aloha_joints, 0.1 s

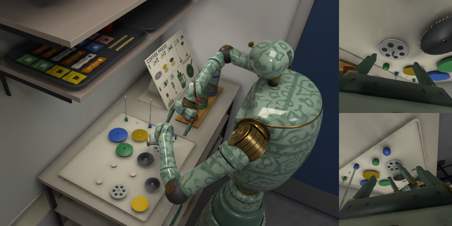R joints 84 30 -103 113 80 -57 34, 410 -1 113, 17 47 -87, -95 32 -1, 110. L joints 40 33 -57 106 69 -80 24, 459 82 44, 29 -40 -87, 82 58 1, 99. Torso joints 392. Base. Camera 5 1010 1165, 30 -68 -66, -89 -46 6
[0.692, 0.580, -0.990, 1.851, 1.200, -1.401, 0.422, 0.90, 1.474, 0.529, -1.796, 1.978, 1.389, -0.992, 0.596, 1.00, 0.392, 0.000, 0.000, 0.000]

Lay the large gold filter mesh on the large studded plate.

[0.746, 0.506, -0.980, 1.769, 1.174, -1.468, 0.579, 0.90, 1.473, 0.530, -1.796, 1.977, 1.389, -0.992, 0.595, 1.00, 0.392, 0.000, 0.000, 0.000]
